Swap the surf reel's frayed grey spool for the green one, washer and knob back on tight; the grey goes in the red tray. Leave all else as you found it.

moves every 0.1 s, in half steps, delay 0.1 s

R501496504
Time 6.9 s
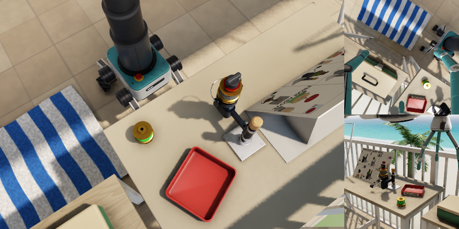C568 R393610291500600500580500560175t500404700i583548700m417548700e328547355

R515496506t500506500i495497500m505497500
R534496512t500512500i490494500m510494500
R559498518500498500500t500511500i490494500m510494500
R582498524t500511500i491495500m509495500
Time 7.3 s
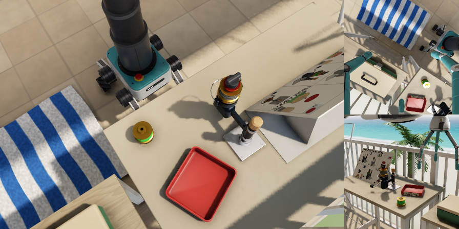C568 R398609292500600500580500561156t500416700i573542700m427542700e329547353

R602498528500496500500t500511500i490495500m510495500
R619498533500496500500t500511500i491495500m509495500
R633500537500496500500t500511500i491495500m509495500
R641502540500496500500t500511500i491494500m509494500
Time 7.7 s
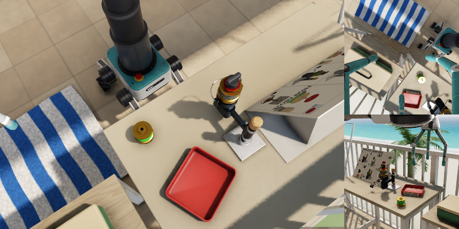C568 R415610297500600500578500562128t500430700i561536700m439536700e338551343

R644504541500496500500t500511500i491494500m509494500
R644506541500496500500t500511500i490494500m510494500e596530424
R646510541500494500500t500511500i490495500m510495500
R644512543t500511500i490495500m510495500
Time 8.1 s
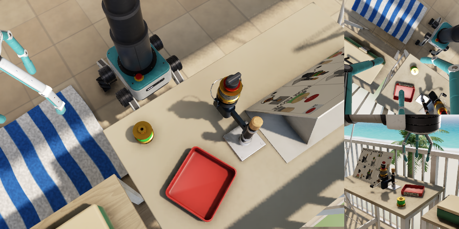C568 R438611303499600500577501564098t500446700i548528700m452528700e353557329

R644516543501494498500t500512500i490494500m510494500
R644518543t500512500i490494500m510494500
R644520541499496498500t500512500i490494500m510494500
R644520541498496499500t500505500i489494500m511494500e623526459
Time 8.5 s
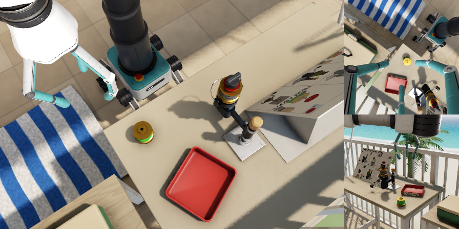C568 R461614309499600500575500566067t500462700i535520700m465520700e373562320

R644520541498494499500t500506500i495497500m505497500e627522467
R644520541t500502499e625506472
R644522541501496498500t500513497i487492496m513492496e627496479
R642522540501496498500t500501500i498499500m502499500e629494486
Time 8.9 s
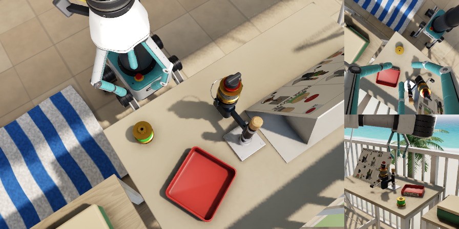C568 R484618315499600500573500568048t500470698i526515699m474515699e396564315

R642520540499496498500t500508499i489494498m511494498
R642520540499494498500t500495501i505503501m494503501
R640520542i505503501m495503501
R638520541498496499500
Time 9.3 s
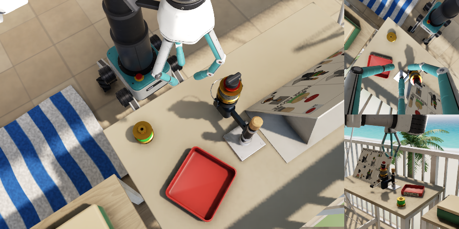C568 R507622321499600501572500570047t500469699i526515699m474515699e418565315

R628520538498496499500
R615520534
R590524527499496498500
R559534520
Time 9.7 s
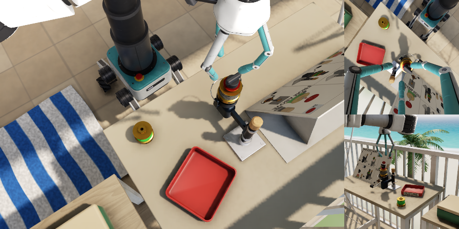C568 R526625326499600500570500571051t500468699i528516700m472516700e436566319

R530534511
R513524506
hold
hold
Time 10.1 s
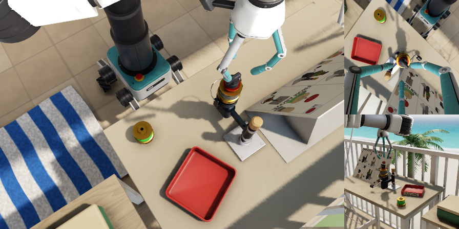C568 R530630327500600500570500572051t500468699i528516700m472516700e439568320

hold
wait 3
R500496506
hold
hold
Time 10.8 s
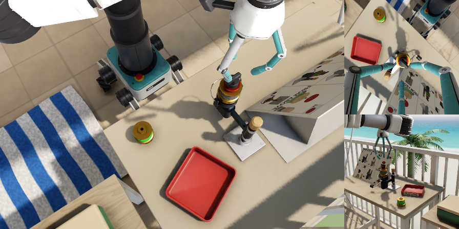C568 R530630327500600500570500572051t500468699i528516700m472516700e439569320

R501496504
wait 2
R500514506500520500500
R500532508500542500500e495518503
R497550510500562500500e494528505
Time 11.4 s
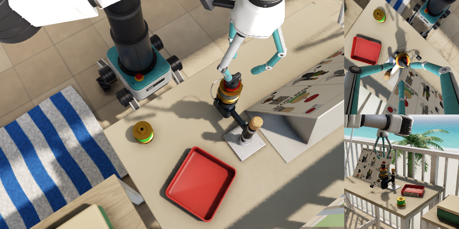C568 R530631327500600500573500568051t500468699i528516700m472516700e439570320

R497556510500570500500
R497560510500574500500
R498558506500574500500
R500552506500566500500
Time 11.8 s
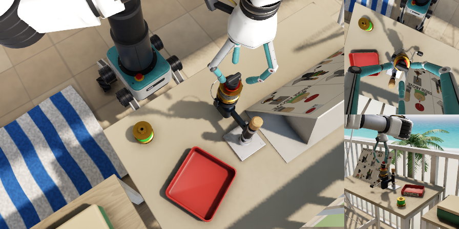C568 R530640328500600500593500536051t500468699i528516700m472516700e439575322

R501542504500556500500
R501528502498536499500
hold
hold
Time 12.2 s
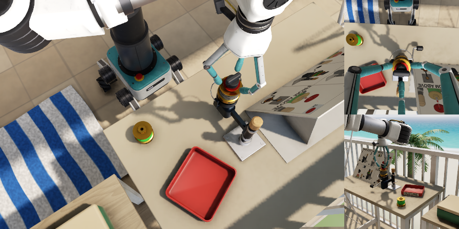C568 R530647329500600500600500508051t500468699i528516700m472516700e438580323

R499500502500502500500
R499498504
hold
Rt500505500i495497500m505497500
Rt500510500i490494500m510494500
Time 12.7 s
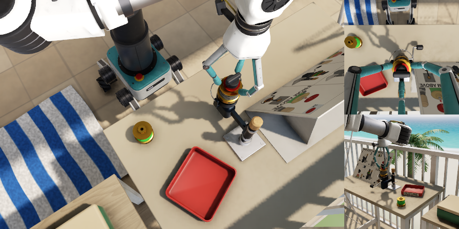C568 R530647329500600500600500506049t500469699i527515700m473515700e438580323

Rt500511500i490494500m511494500
Rt500506501i499500500m501500500
Rt500509498i487493496m513493496
Rt500521492i471483488m529483488
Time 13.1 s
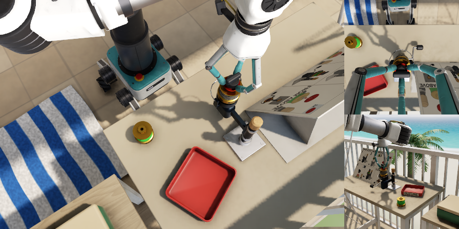C568 R530647329500600500600500506027t500480699i517510699m483510699e438580323

Rt500533485i458476478m542475478
Rt500534485i457475476m543474476
R499496502500494500500t500534485m543473475
R499496502500480500500i459474476
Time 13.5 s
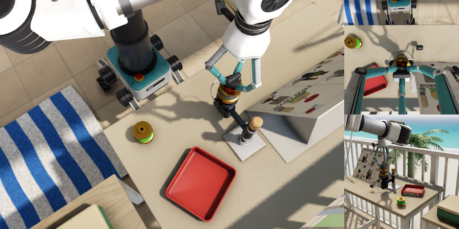C568 R530647329500600500600500507023t500482698i514510698m485511699e438580323

R499496502500460500500
R499496502498436499500t500533486
R499496502498416499500
R499496502499398502500e504474493
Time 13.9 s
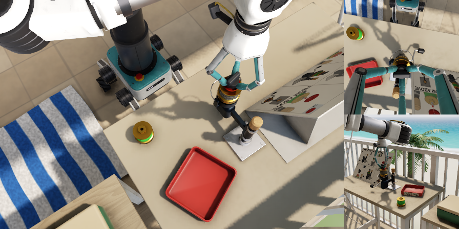C568 R530647329500600500593500536023t500482698i514510698m485511699e438579322

R501496502499386502500t500535484i456472473m545470472
R501496502499380502500
R501496502500378500500i457472473
R499496502500378500500m545469472
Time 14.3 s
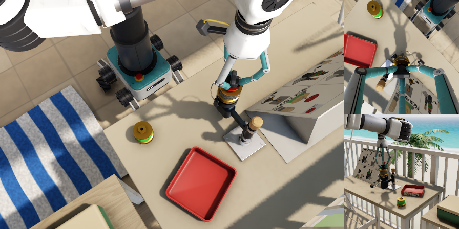C568 R530647329500600500554500584023t500482698i514509698m485510698e438575321

R501496502500398500500
R501496502500434500500
hold
hold
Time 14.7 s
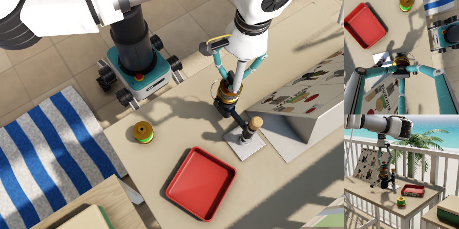C568 R530647329500600500513500599023t500482698i514509698m485510698e438573321

R501496502
hold
Rt500527489i467478482m535476481
Rt500509497i488492496m512491496
Rt500499500i501500500m499500500
Rt500499500i501501500m499501500
Rt500499500i500501500m499501500
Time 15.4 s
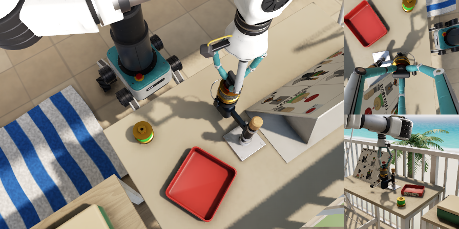C568 R530647329500600500511500599027t500480698i517510699m483511699e438573321

Rt500498500i500501500m499501500
Rt500494500i505503500m494503500
Rt500490501i511506500m491505500
Rm492504500
Rt500495501i505502500
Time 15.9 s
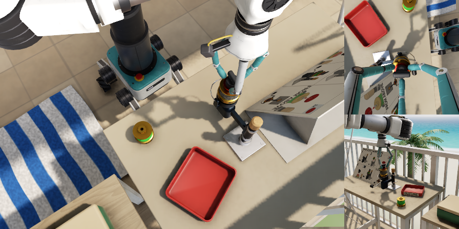C568 R530647329500600500511500599046t500471699i525515699m475516699e438573321

R499496504
R488486511
R482474518
R504474522
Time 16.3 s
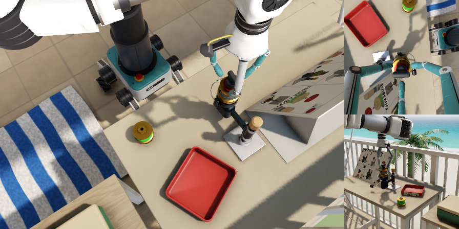C568 R529646329500600500511500599051t500468699i528516699m473517699e437573320

R532480524
R551490532
R550494542e549496519
R530496555e532496512
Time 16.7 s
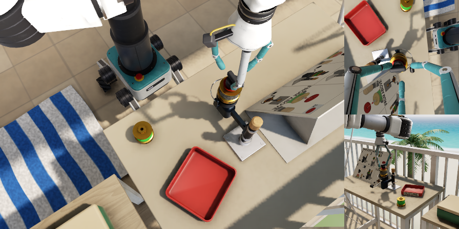C568 R533644333500600500511500599053t500466700i528516699m473517699e443572322

R507496562
R477498556
R455498541t500505499
R444498513t500506499
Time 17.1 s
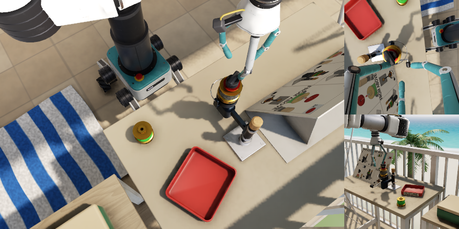C568 R534643341500600500511500599054t500464700i528516699m473517699e443572322

R444498484
R460498459t500501500
R483498445t500499501
R513498448t500497501
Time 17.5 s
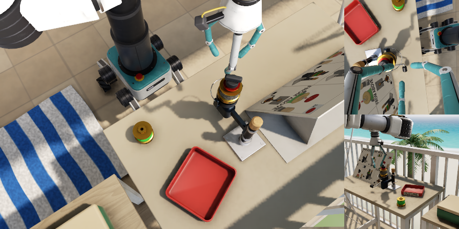C568 R526643339500600500511500599048t500474698i528516699m473517699e436572320

R539496459t500494501
R555496485t500493501
R559496511t500493501
R547498537t500496501
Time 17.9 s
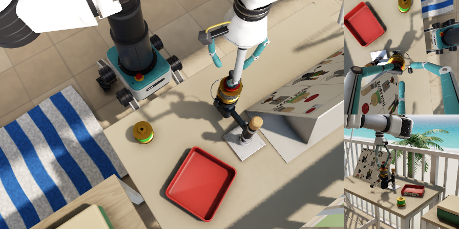C568 R531643332500600501512499599052t500467700i528516699m473517699e441572322

R527498556
R497498560
R471498554t500504499
R449498533t500507498
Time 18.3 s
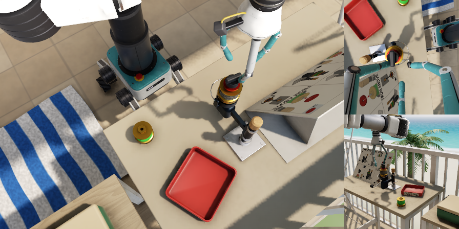C568 R536643339500600500511500599056t500461701i528516699m473517699e444572323

R437498508t500506499e446498480
R446498478
R463498456
R491498445
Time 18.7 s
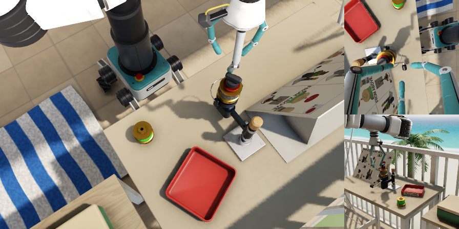C568 R527643340500600500511500599049t500471699i528516699m473517699e436572320

R518498447t500496500
R543496467t500494501
R557496490
R557496519t500495501
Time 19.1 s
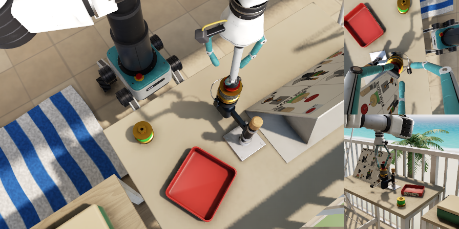C568 R529643333500600501511499599051t500469699i528516699m473517699e440571321

R544498542
R518498558
R491498560
R465498548t500505499
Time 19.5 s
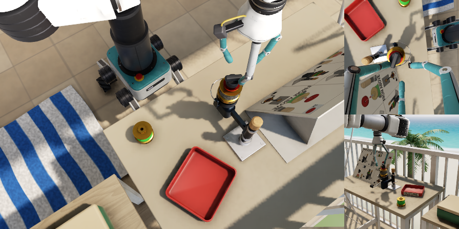C568 R535643338500600500511500599056t500462700i528516699m473517699e445572323

R443498529t500507499
R440498499t500505499
R448498472t500503499
R471498452t500500501
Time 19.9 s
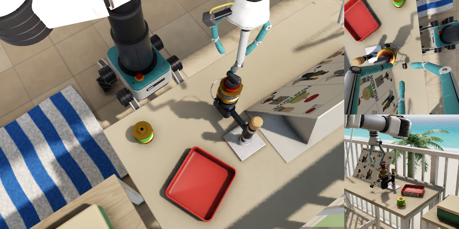C568 R529643341500600500511500599050t500470699i528516699m473517699e438573321

R496498444t500498501
R524498453t500495501
R547498468t500494501
R557498498t500494501e552488515
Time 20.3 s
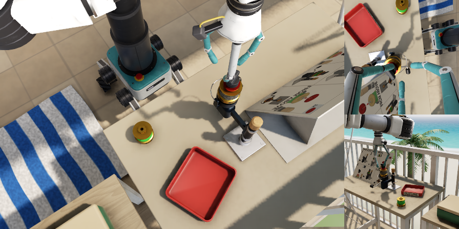C568 R528643333500600501511499599049t500471699i528516699m473517699e438572321

R556498523t500494501e551492517
R538496547
R513496560t500501500
R483496558t500503499
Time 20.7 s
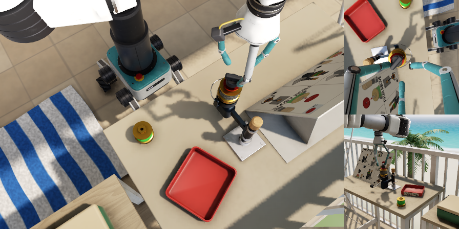C568 R535643336500600500512500599055t500462700i528516699m473517699e445571323

R462498545t500506499
R442498520t500508498
R440496493t500505499
R454498465t500502500
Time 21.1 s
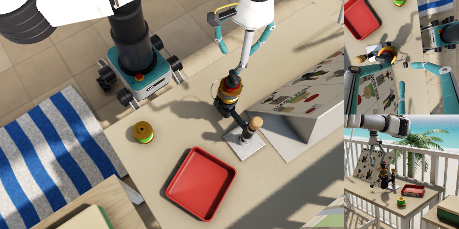C568 R530642342500600500511500599051t500469699i528516699m473517699e439572321

R474498446
R506498445t500497501
R527498450t500494501
R531502459
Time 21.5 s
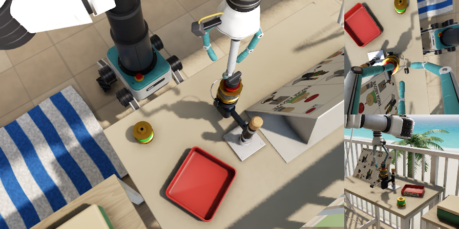C568 R527642334500600500511500599051t500469699i528516699m473517699e437571320

R518508466
R506516479
R499520489
R498516499
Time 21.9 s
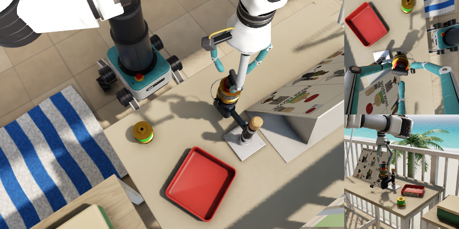C568 R530644329500600501511500599052t500467699i528516699m473517699e438572321

R499508502
hold
hold
hold
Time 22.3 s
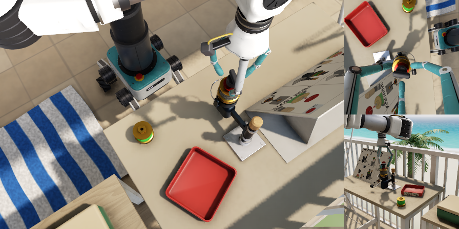C568 R530646329500600500511500599052t500467699i528516699m473517699e438573321

Rt500505500i496497500m504497500
Rt500511500i491495500m509494500
Rt500512500i490494500m510494500
Rt500501500i499500500m501499500
Rt500511497i487492496m513492496
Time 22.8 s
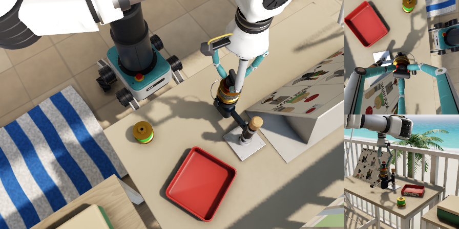C568 R530646329500600500511500599031t500478699i519511699m481511699e438573321

Rt500526490i469482486m531482486
Rt500539483i455474475m546473474
Rt500537483i454474473m547472472
R501496504t500536484i455474474
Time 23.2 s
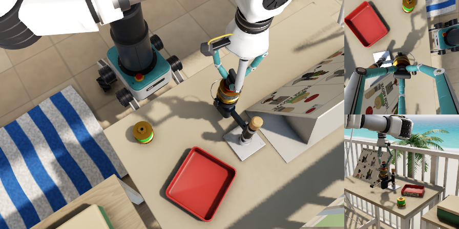C568 R530646328500600500511500599023t500483697i515509698m484510698e438573321

R501490504t500535485
R501488504
hold
hold
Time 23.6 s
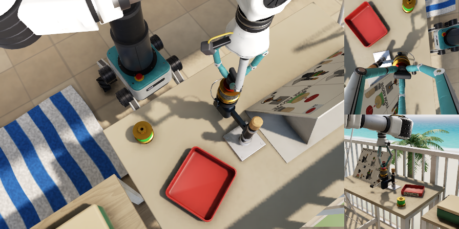C568 R530645329500600500511500599022t500484697i515510698m484510698e438572321

hold
hold
R501478504
R504462507
R515448519
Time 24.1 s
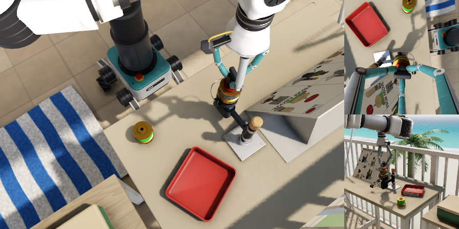C568 R530643329500600500511500599022t500484697i515510698m484510698e438571320

R529452536
R547474560e551486517
R561502576t500534486i454474474m547471472e565500528
R569538585e572520538
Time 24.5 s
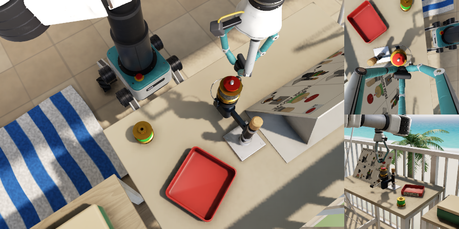C568 R536638336500600500511500599022t500484697i515510698m484510698e445569323

R568566587e572536544
R565588584e567548549
R560598578e564552552
R558604573e559554555
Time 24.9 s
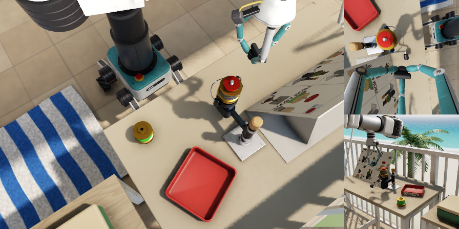C568 R546650349499600500511500599022t500484697i515510698m484510698e457575330

R556606571
R554608570
R554610570
R553608568
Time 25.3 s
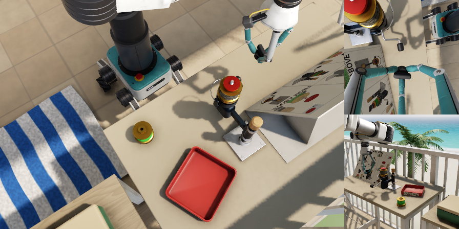C568 R555668360499600501511500599022t500484697i514510698m484510698e466584341

R552604565
R544598557
R536590546
R522578532
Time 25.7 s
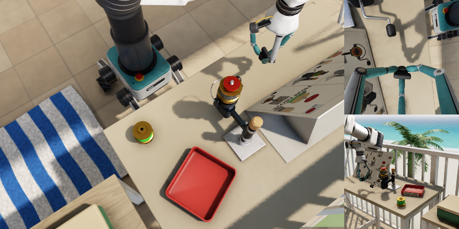C568 R563684369499600501511500599022t500484697i514510698m484510698e475592354

R511566518
R504554507t500533486i455474473m548471470
R501542504
R499526502
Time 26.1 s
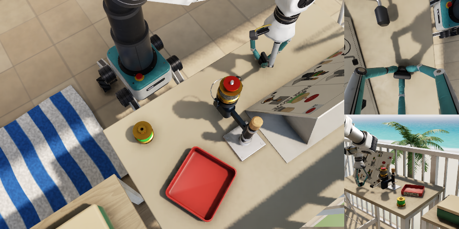C568 R564694371499600500511500599022t500483697i514510698m484510698e477596360

hold
hold
hold
Rt500525491i465480482m538478480
Rt500509498i487493496m514492496
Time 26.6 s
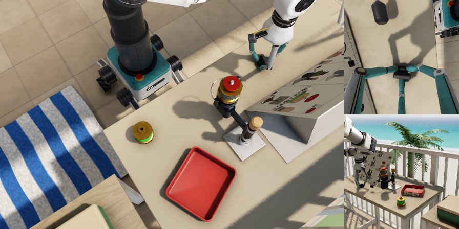C568 R564696371500600500511500599022t500483697i514510698m484510698e476597360

Rt500499500i500500501m500500501
Ri501501500m499501500
Rt500499499i501501499m499501499
Rt500499499i501501499m499501499
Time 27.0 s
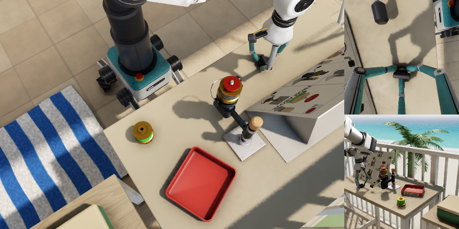C568 R564696371500600500511500599028t500481697i516511698m481511699e476597360

Rt500494500i506503500m495503500
Rt500485502i512506502m489506501
Rt500481502i516508501m486508501
Ri513506501m488507501
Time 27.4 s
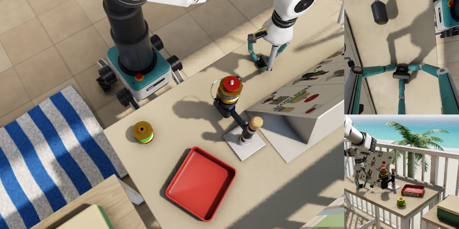C568 R564696371500600500511500599048t500468698i525516699m474516699e476597360

Rt500494501m490505501
Rm493503500
R499496502m495502500
R499480502e503486490
